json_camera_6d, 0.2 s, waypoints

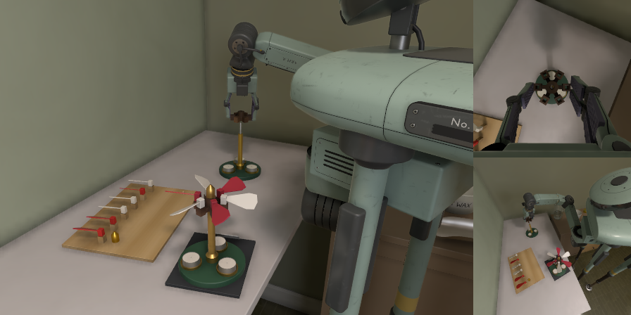R 14 -139 1100, -1 67 74, 100 0 1, 65. Base. Camera 1362, 1 -92 -39
{"arm": {"position": [0.014, -0.139, 1.100], "rotation": [-0.007, -0.743, 0.669, 1.000, 0.003, 0.014], "gripper": 0.065}, "base": [0.000, 0.000, 0.000]}

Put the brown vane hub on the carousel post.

{"arm": {"position": [0.013, -0.126, 1.105], "rotation": [-0.007, -0.743, 0.670, 1.000, 0.003, 0.015], "gripper": 0.061}, "base": [-0.001, 0.000, 0.000]}
